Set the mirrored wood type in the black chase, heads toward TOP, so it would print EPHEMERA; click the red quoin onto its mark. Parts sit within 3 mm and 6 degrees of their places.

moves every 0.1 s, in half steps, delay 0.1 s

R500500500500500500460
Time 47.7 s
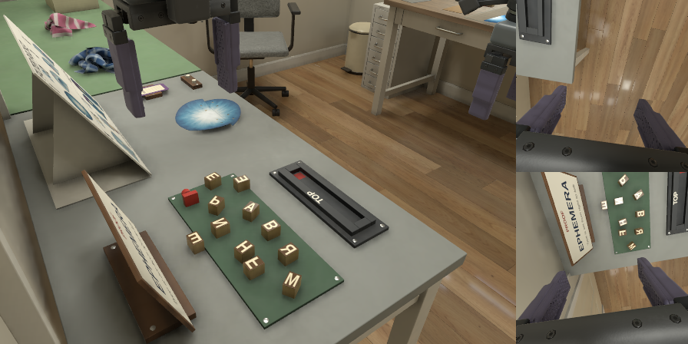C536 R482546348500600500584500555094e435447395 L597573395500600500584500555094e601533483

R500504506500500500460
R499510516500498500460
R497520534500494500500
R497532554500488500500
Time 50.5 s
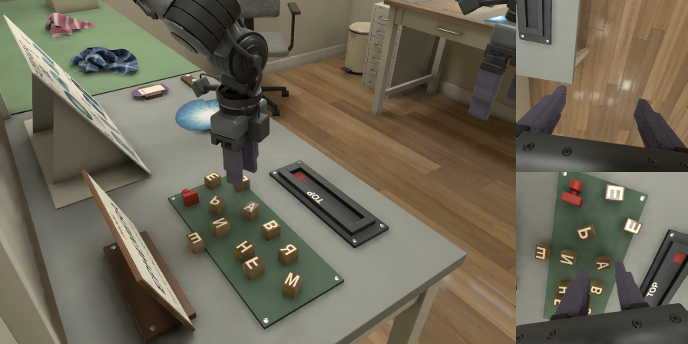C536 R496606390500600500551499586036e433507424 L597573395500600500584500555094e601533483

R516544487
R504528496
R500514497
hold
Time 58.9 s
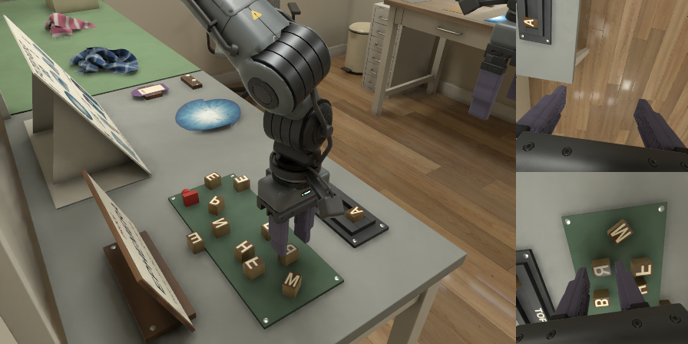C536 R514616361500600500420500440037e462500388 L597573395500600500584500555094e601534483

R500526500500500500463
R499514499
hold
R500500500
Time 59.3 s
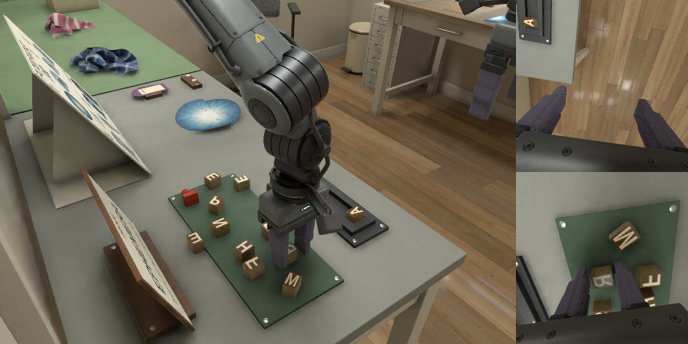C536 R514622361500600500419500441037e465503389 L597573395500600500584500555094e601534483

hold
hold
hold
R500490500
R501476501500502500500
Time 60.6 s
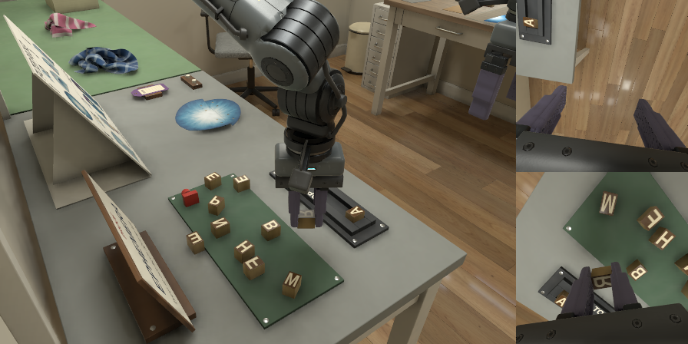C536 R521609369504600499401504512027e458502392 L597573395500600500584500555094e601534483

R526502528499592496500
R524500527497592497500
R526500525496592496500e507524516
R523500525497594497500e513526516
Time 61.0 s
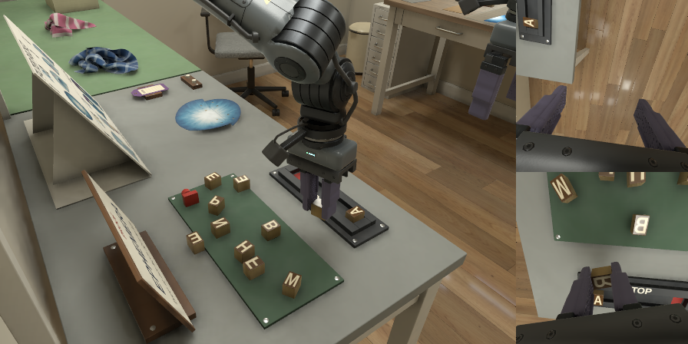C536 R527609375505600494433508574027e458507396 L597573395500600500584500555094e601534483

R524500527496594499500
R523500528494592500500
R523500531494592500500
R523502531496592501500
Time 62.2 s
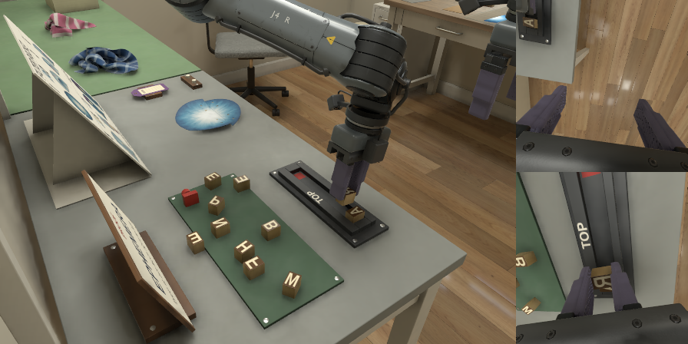C536 R540615392485598490582518555027e478530412 L597573395500600500584500555094e601533483

hold
hold
R503506497
R506512494
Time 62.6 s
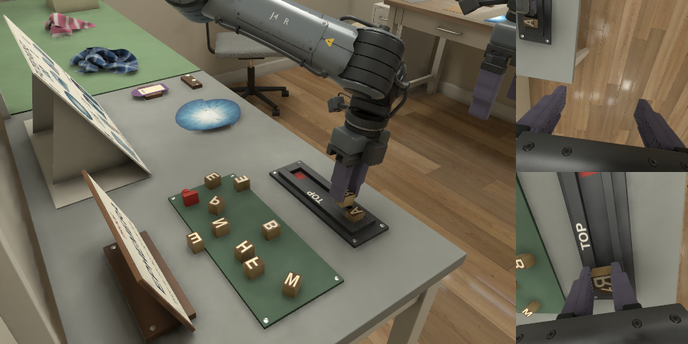C536 R540615392485598490582518554027e478530412 L597573395500600500584500555094e601533483

R506512494
R504510496
R506508500
R506504503503502497500
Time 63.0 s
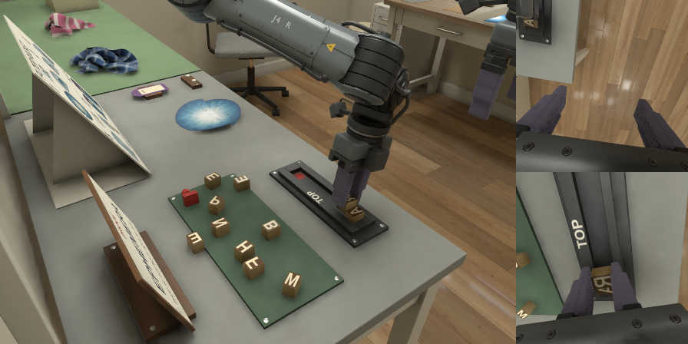C536 R541618391485598490582518554027e479530412 L597573395500600500584500555094e601533483

R503506500508502489500
R500510497511500480500
R500512497511500480500
R500510497510500484500
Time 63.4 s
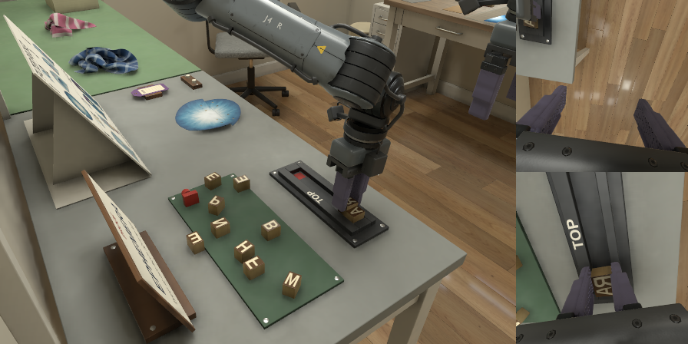C536 R541620390493600496583508554027e475528411 L597573395500600500584500555094e601533483

R500506497506500492500
hold
hold
hold
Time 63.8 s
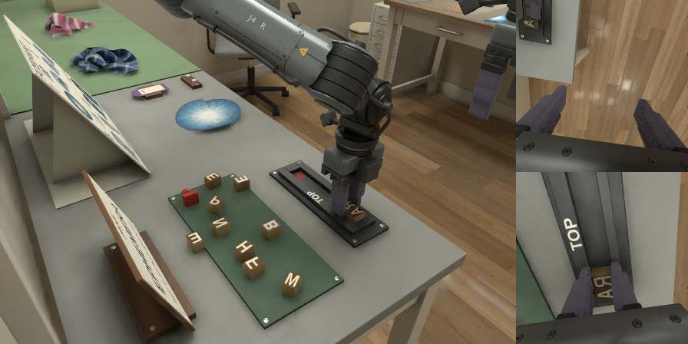C536 R541621390500600500584500555027e472527411 L597573395500600500584500555094e601533483

R500500500500500500510
hold
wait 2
R500498500
R500488500
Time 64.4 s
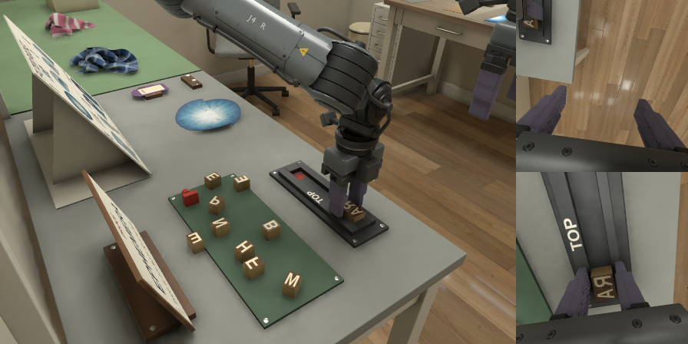C536 R541621390500600500584500555037e472527411 L597573395500600500584500555094e601533483

R497476500e491492492
R484460496500510500500
R467450490500524500500
R436464482500540500500
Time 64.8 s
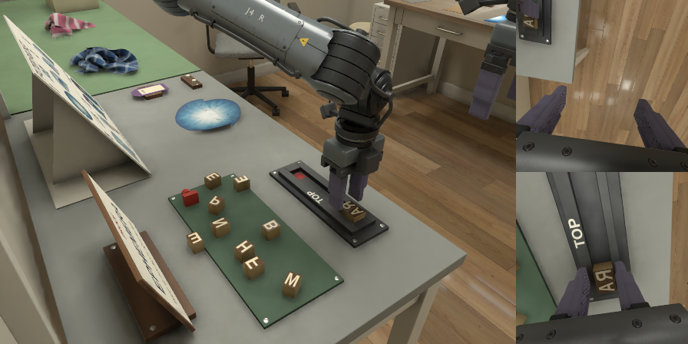C536 R540616390500600500585500552037e470526410 L597573395500600500584500555094e601533483

R411484473500554500500
R398496472501564501500
R401500472501570501500
R405500473500574500500
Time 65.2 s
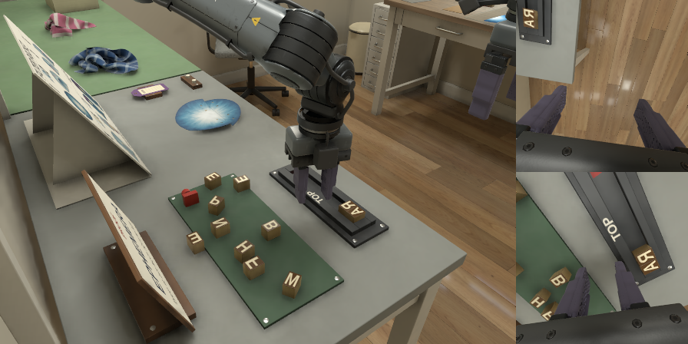C536 R522611385500600500599500515037e456521413 L597573395500600500584500555094e601533483

R405500473500574500500
R405500473500572500500
R407500472500572500500
R404500472500570500500
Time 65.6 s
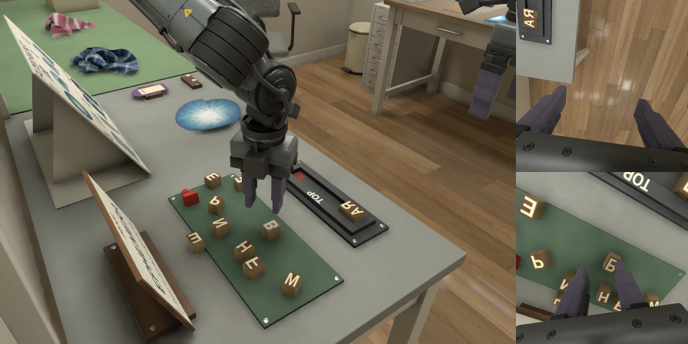C536 R501610379500600500592500460037e444515418 L597573395500600500584500555094e601533483

R404502472499564501500
R415512475499550501500
R433522482500536500500e486488509
R463526492500520500500
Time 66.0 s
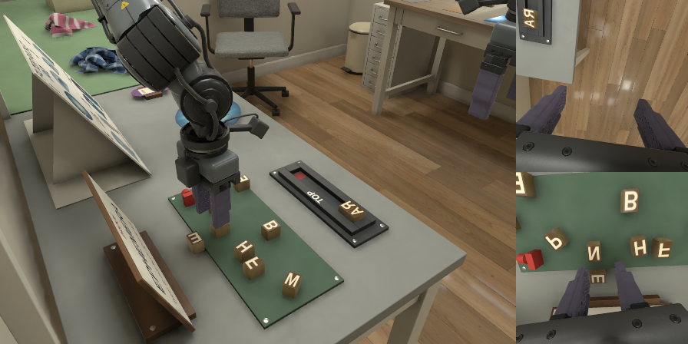C536 R481612373500600500563500422037e436510423 L597573395500600500584500555094e601533483

R486524497500510500500
R500516500
hold
hold
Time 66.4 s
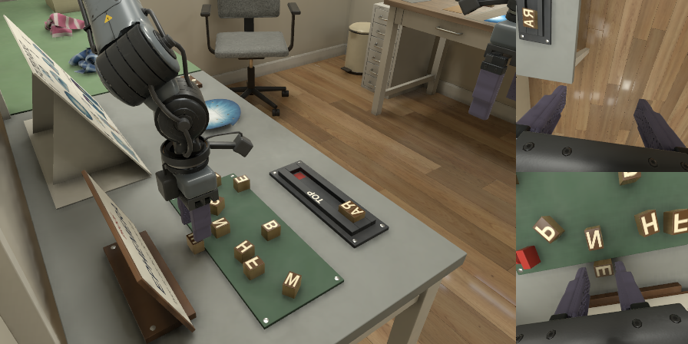C536 R476616371500600500554500416037e436510423 L597573395500600500584500555094e601533483

hold
R501514501
R501526499499500501500
R503530500
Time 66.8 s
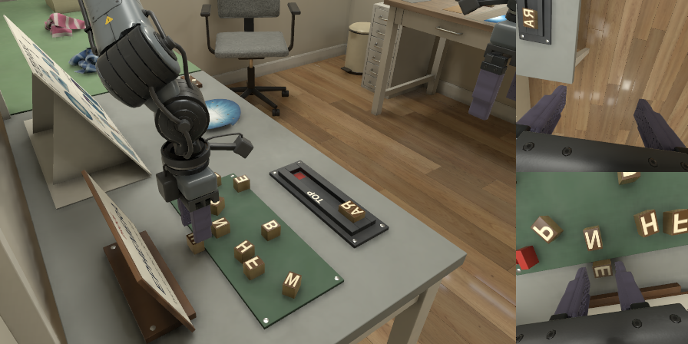C536 R476618371500600500554500416037e437511423 L597573395500600500584500555094e601533483

R500526500500500500463
R500516500
hold
hold
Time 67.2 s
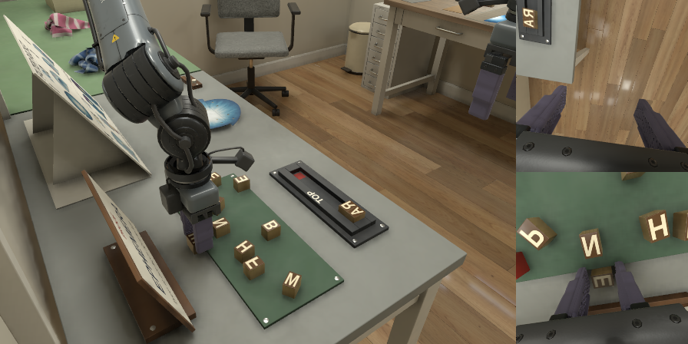C536 R476623371500600500554500416034e439514424 L597573395500600500584500555094e601533483

hold
hold
R500498500
R500488500
R500474500500498500500
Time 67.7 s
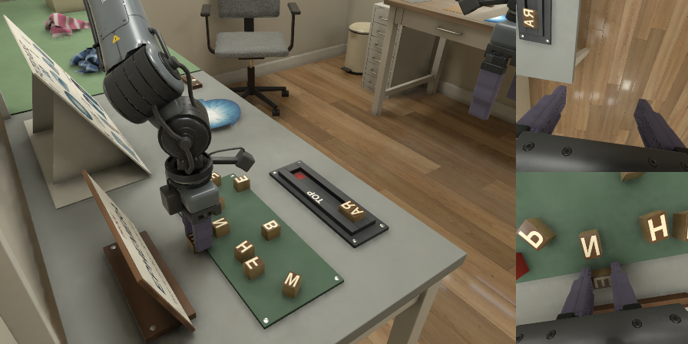C536 R476623371500600500554500416027e439514424 L597573395500600500584500555094e601533483

R506450503501492501500
R518436507501482501500
R551448520503464503500
R582468534504446504500
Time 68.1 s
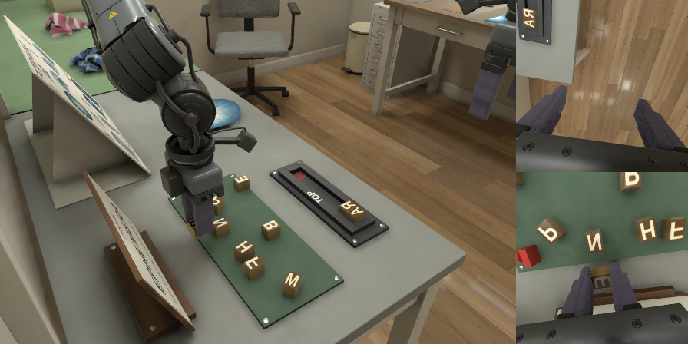C536 R478613372499600500560500420027e436509423 L597573395500600500584500555094e601533483

R598486541506434506500
R595496541507430507500
R593500537504428507500
R592500535503424508500e564532467
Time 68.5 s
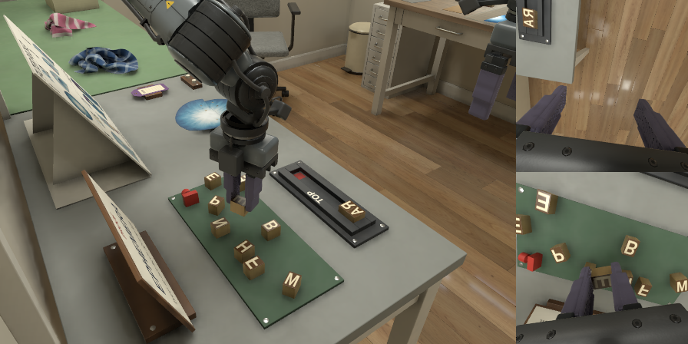C536 R497609380494600502590506456027e443514418 L597573395500600500584500555094e601533483

R593500537503424508500e566518450
R595500535500426508500e572504439
R595500535499430507500e580500439
R592504538499436507500e586502448
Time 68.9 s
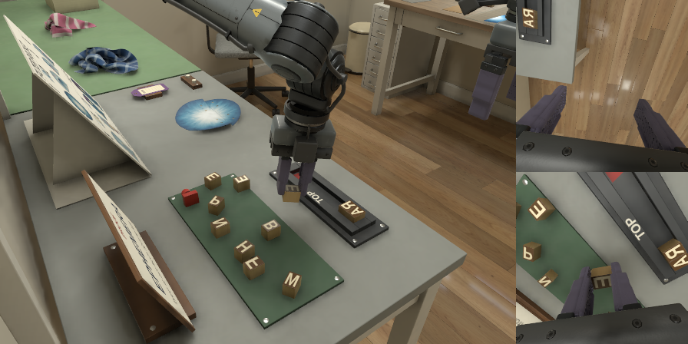C536 R518609388488599498598512513027e458518407 L597573395500600500584500555094e601534483

R579516534500448506500e582506466
R562526525499462504500e565514489
R534530514500478503500
R511526506500490500500
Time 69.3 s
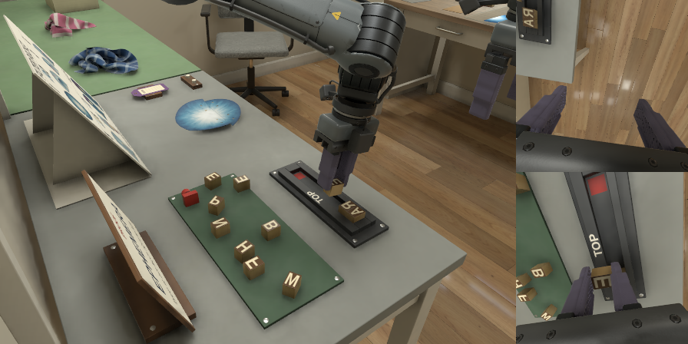C536 R536612395485599491584517551027e476520400 L597573395500600500584500555094e601533483

R500514500
hold
hold
hold
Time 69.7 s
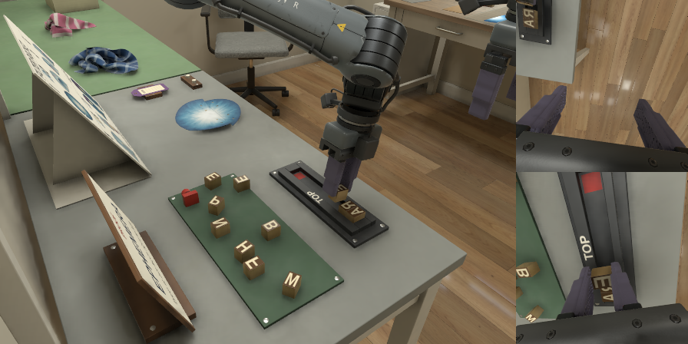C536 R537615395486599490582517554027e477521401 L597573395500600500584500555094e601534483

R501506499
R503514497
R503514497
R504510499500502500500
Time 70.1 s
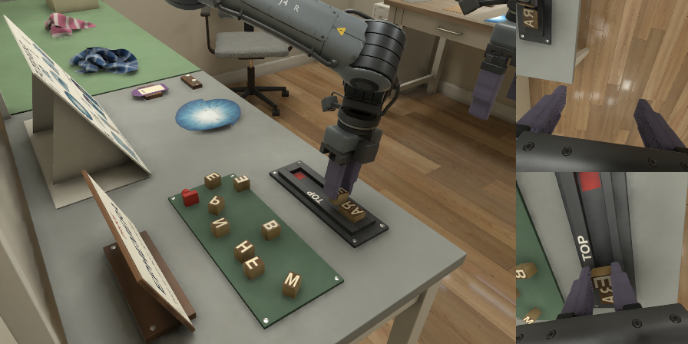C536 R538617395486599491582517554027e477521401 L597573395500600500584500555094e601534483

R506506500
R507504501501500499500
R504506499507500490500
R500510497513500482500
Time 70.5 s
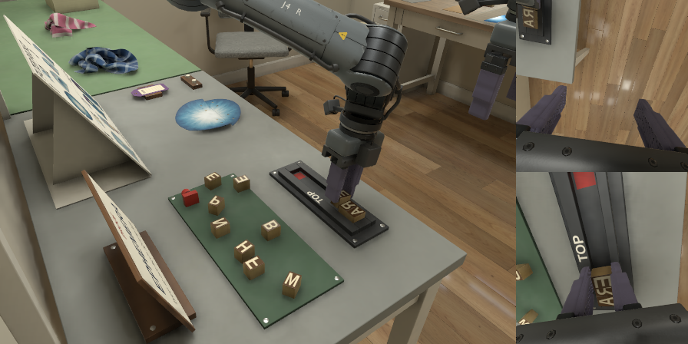C536 R539619395487599492583516554027e479522401 L597573395500600500584500555094e601534483

R499512499511500480500
R499510499510500484500
R500506497506500492500
hold
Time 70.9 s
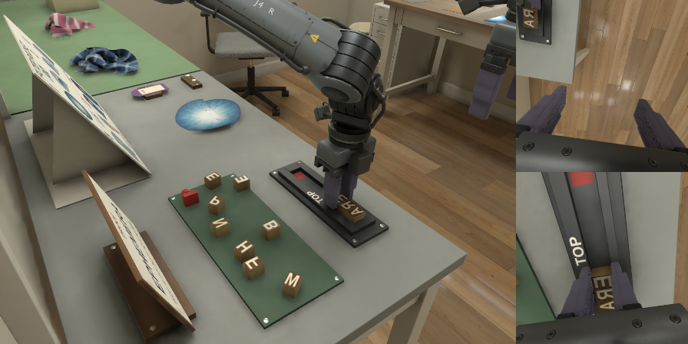C536 R538621394499600500584501555027e471519401 L597573395500600500584500555094e601534483

hold
hold
R500500500500500500510
hold
hold
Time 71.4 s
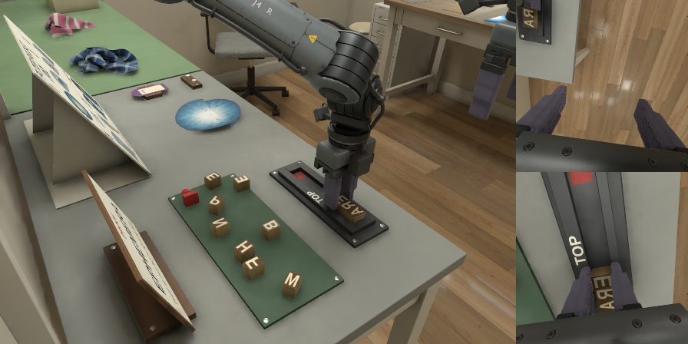C536 R538621394500600500584500555027e471519401 L597573395500600500584500555094e601534483

hold
R500498500
R500488500
R497476497
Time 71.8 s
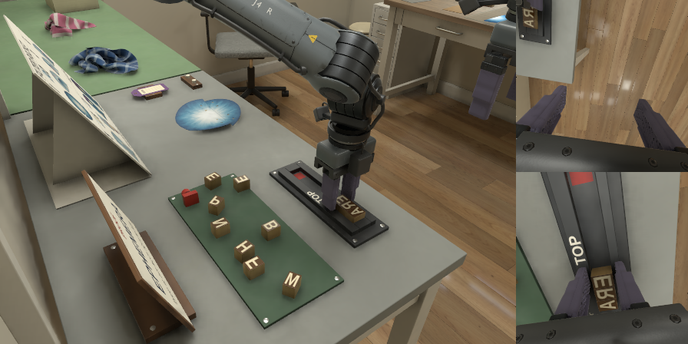C536 R538621394500600500584500555037e470519401 L597573395500600500584500555094e601534483

R493460484500494500500
R483450466500488500500
R467462434500478500500
R455484407500470500500
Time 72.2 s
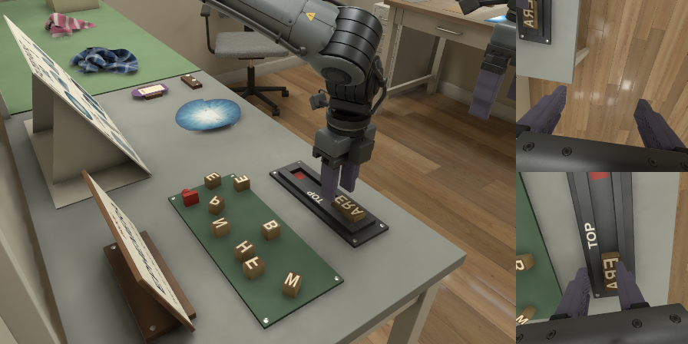C536 R536612389500600500580500560037e468516398 L597573395500600500584500555094e601534483

R447496394500464500500
R447498391500460500500e494462472
R447500394500462500500e501466473
R449502395500464500500
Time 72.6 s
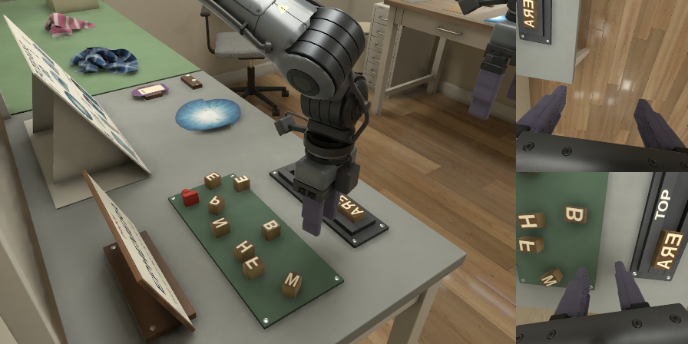C536 R524610365500600500560500580037e464507393 L597573395500600500584500555094e601534483

R456508411500472500500
R467512431500480500500
R480518460500488500500
R491520483
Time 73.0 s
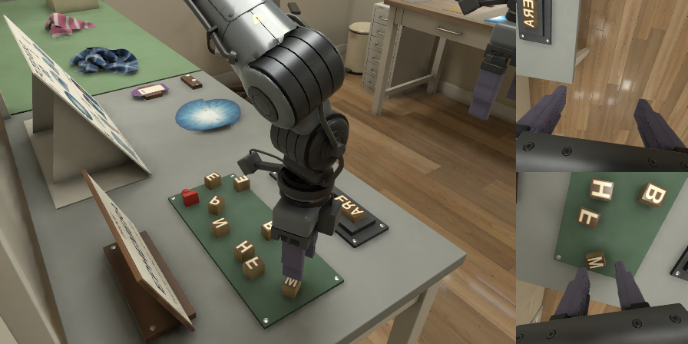C536 R515612347500600501544499590037e468504388 L597573395500600500584500555094e601533483

R499514499499498501500
R500504500
hold
hold
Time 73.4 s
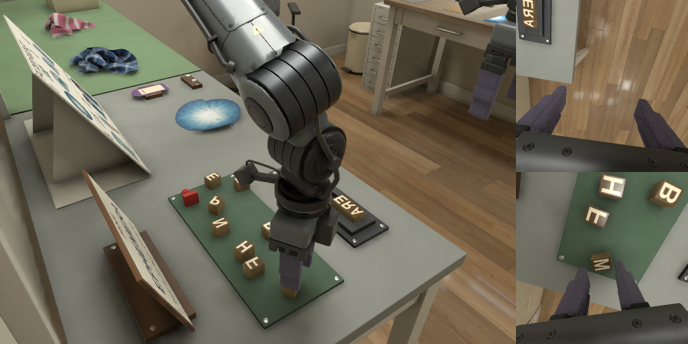C536 R515615346500600500542500591037e470505388 L597573395500600500584500555094e601533483

R503514500499502499500
R503528500
R503532503
R503526500500500500463
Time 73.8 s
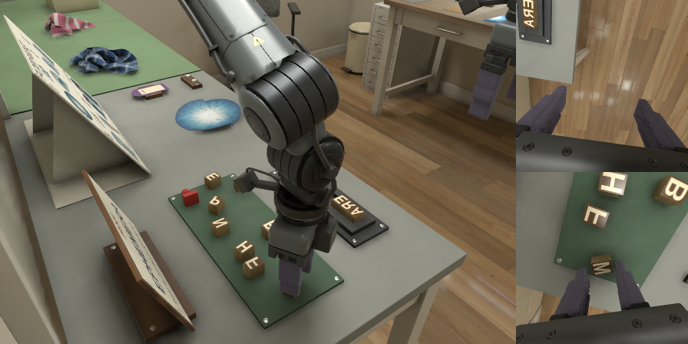C536 R515619347500600500543500590037e471506389 L597573395500600500584500555094e601533483

R500516500
hold
hold
hold
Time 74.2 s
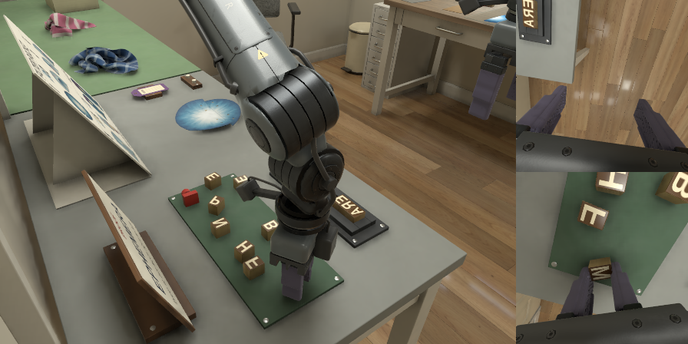C536 R515622347500600500543500590027e474508389 L597573395500600500584500555094e601533483

hold
R499498499
R499488499
R500476500500498500500
R503458506501490499500
R509446517501478499500
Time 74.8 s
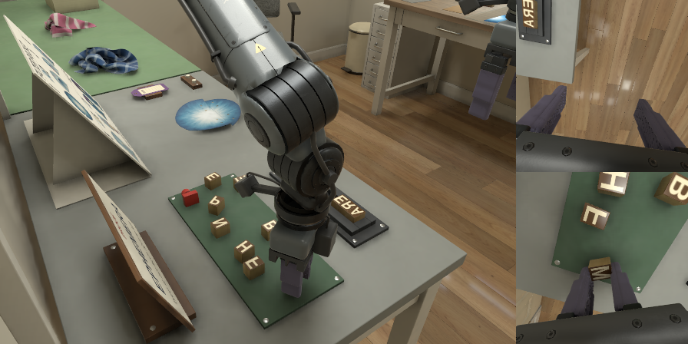C536 R515619346500600500542500591027e472507389 L597573395500600500584500555094e601533483

R514454537503454500500
R523470559506432500500
R526486568507420499500
R523496565507416501500
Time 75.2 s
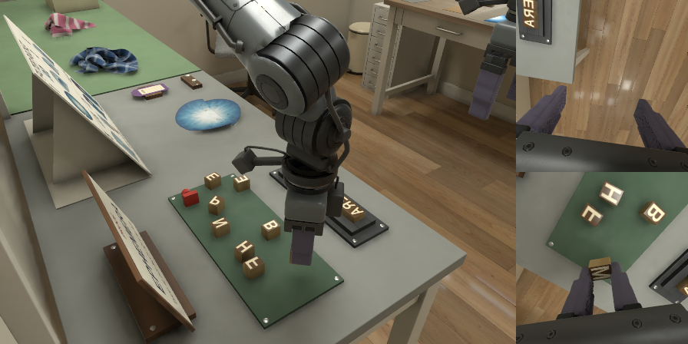C536 R518609354500600502510498599027e465502388 L597573395500600500584500555094e601533483

R520500562506414503500e511492489
R521500561506412503500
R520500557506412503500
R518500555504412504500
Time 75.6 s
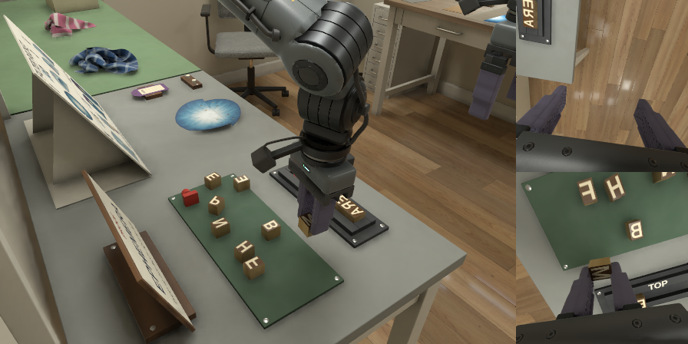C536 R523609369496600505447493584027e467500386 L597573395500600500584500555094e601534483

R518500555504414504500
R520500554503414506500
R520500557501412507500
R521500558501414507500
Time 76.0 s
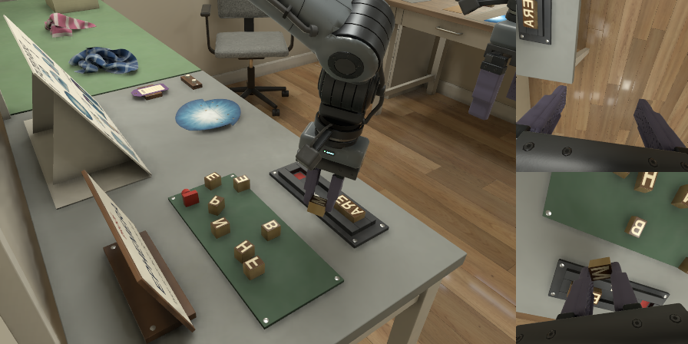C536 R527609381490599504406489532027e472501385 L597573395500600500584500555094e601534483

R523502559500418506500
R523506559500422506500
R520516554499434504500
R517524540499450501500
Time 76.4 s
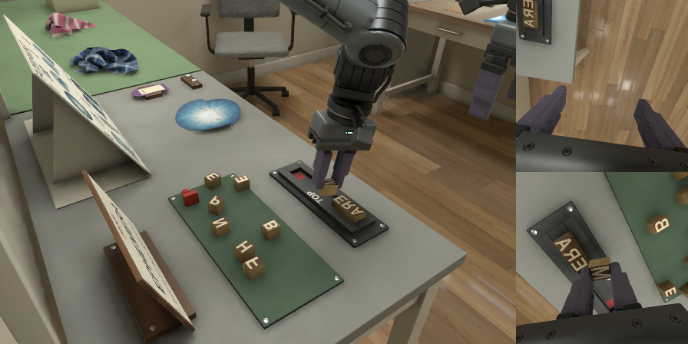C536 R532609394485599495406484470027e480504385 L597573395500600500584500555094e601534483

R509526523499470501500
R501524507499486501500e514506503
R501514501
hold
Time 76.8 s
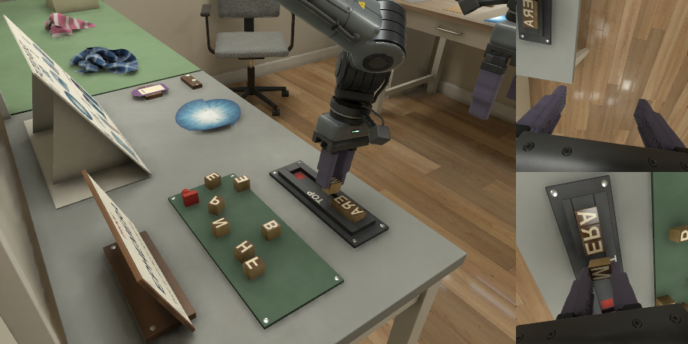C536 R534615400485598490418482446027e485507386 L597573395500600500584500555094e601534483

R500500500500500500500
hold
hold
R500508500501500499500
R500514500
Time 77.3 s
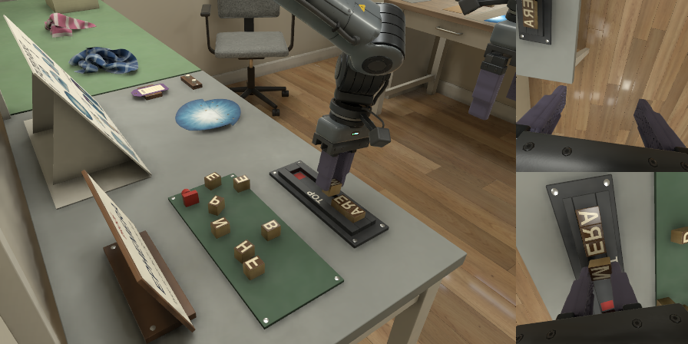C536 R535616400486598490418483446027e485507386 L597573395500600500584500555094e601534483

R500514500
R503512500
R506508500
R507504501501500499500
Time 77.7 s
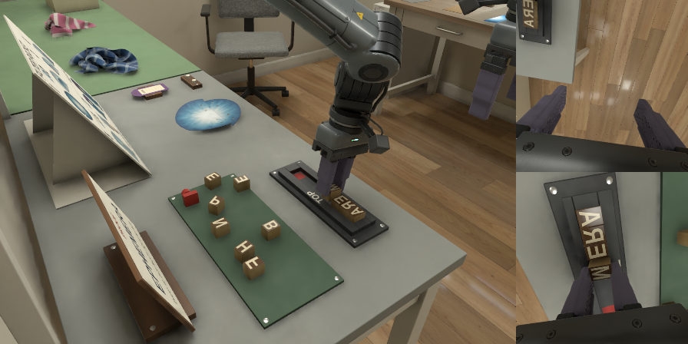C536 R535619400486599491418483446027e485508386 L597573395500600500584500555094e601533483

R504506499507500490500
R503510497513500482500
R500512497514500480500
R499510499510500484500
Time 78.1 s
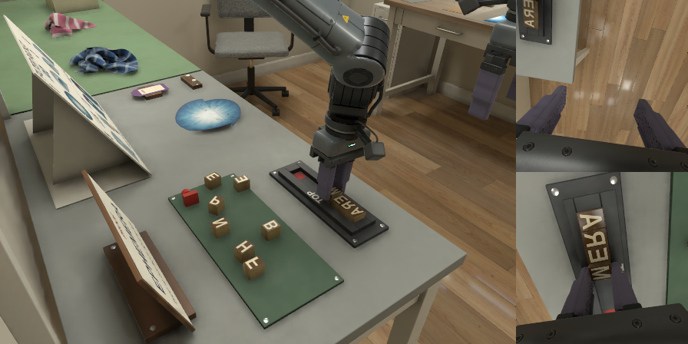C536 R535620399495600497417494445027e481507386 L596573395500600500584500555094e601533483

R499506499504500490500
hold
hold
hold
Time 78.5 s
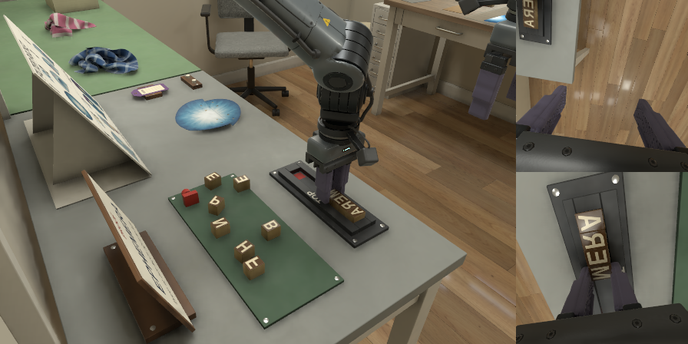C536 R535621399501600500417501445027e476505387 L597573395500600500584500555094e601533483

R500500500500500500510
hold
hold
hold
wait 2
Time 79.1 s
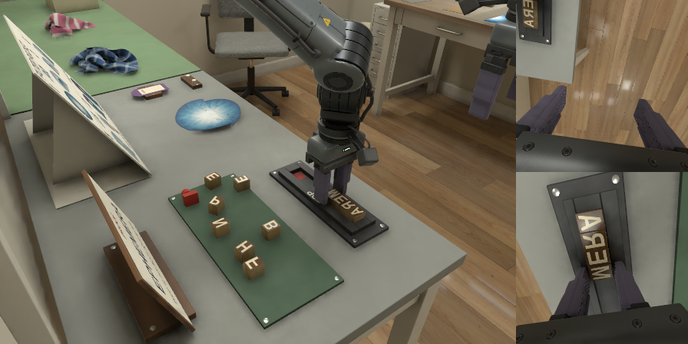C536 R535621399501600500417501445037e476505387 L597573395500600500584500555094e601534483

R500494500
R500482500
R490466501
R472450506
R441454511500502500500
